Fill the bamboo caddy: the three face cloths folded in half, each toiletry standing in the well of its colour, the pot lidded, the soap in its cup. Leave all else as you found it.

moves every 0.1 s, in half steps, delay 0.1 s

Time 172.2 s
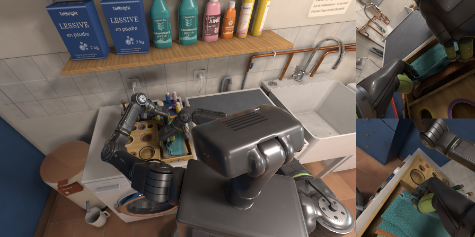C545 R478679384500600500401500484003t516543622i521562626m504560626r488557622l472558609e570628361 L468678422500600500401500484000t518455622i521439626m504442624r488444622l472442610e422652355

Rt499485503i500502500m500504500r500508500l501508500 L499494497t497516503i500498500m500494501r500492500l500493500
R501496496t499485502i500503500m500505500r500506500l501506500 L499496497t498516503i500495500m500493501r500494500l501494500
Rt499489501i500506500m500506500r500506500l500506500 L499496497t499511501i500494500m500494501r500495500l501493500
R501496498t500496500i500504500m500503500l500504500 Lt500505500r500496500
Ri500502500 L499496496t500501500
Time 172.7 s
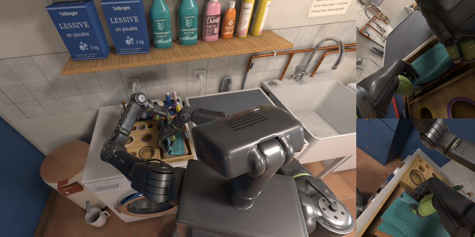C545 R477679384500600500401500484026t515525625i521567625m504567625r487567622l472568609e570628361 L467677422500600500401500484025t515474625i521434625m504433626r488434622l473432610e422651355

Rt500501500
hold
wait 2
R499492497 L501490498
R497486497 L497484497t500501500i500498500m500498500r500498500l500498500
R498482495 L493478495
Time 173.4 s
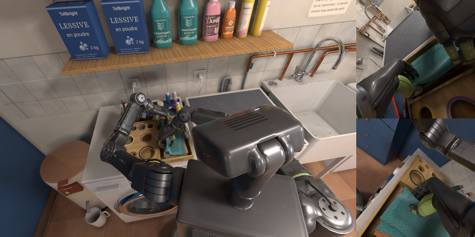C545 R477678384500600500401500484025t515526625i521567625m504567625r487567622l473569609e569627361 L467676422500600500401500484026t515474625i521433625m504433626r488433622l473431610e422651355

R497480497 L492474497t500502500i500497500m500498500r500498500l500497500
R499478497 L492470497
R501478498 L493470495t500503500i500498500m500498500r500498500l500498500
R501480496 L495470496r500498500
R503480497t500501500r500499500 L494470498t500503500i500497500m500497500r500497500l500497500
